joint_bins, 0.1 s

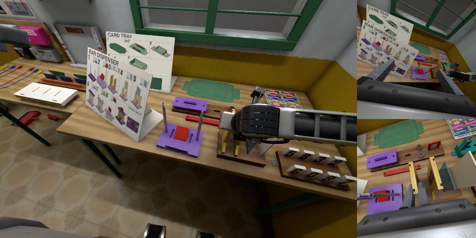R joints 73 43 -92 129 -145 90 94, 432 -138 158, 60 -7 -80, -12 -99 0, 10. L joints 16 59 51 137 -79 100 30, 319 315 446, 77 -41 -50, -33 -91 24, 110. Torso joints 437. Base. Camera 118 10 527, 65 8 -75, 12 -99 0

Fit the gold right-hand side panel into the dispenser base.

133 128 133 131 136 132 126 0 128 128 128 128 128 128 128 255 128 128 128 128
